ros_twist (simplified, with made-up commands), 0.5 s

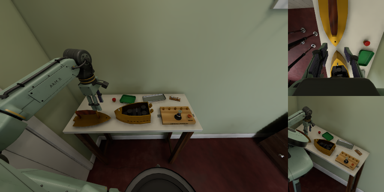R 488 398 140, 1 -1 -100, 94 33 0, 50. Base. Camera 234 31 519, 70 28 -66, 37 -93 0

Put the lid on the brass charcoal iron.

twist: {linear: {x: -0.069, y: 0.143, z: -0.023}, angular: {x: 0.01, y: 0.00, z: 0.10}}
gripper: {position: 0.050}
cmd_vel: {linear: {x: 0.000, y: 0.000}, angular: {z: 0.000}}
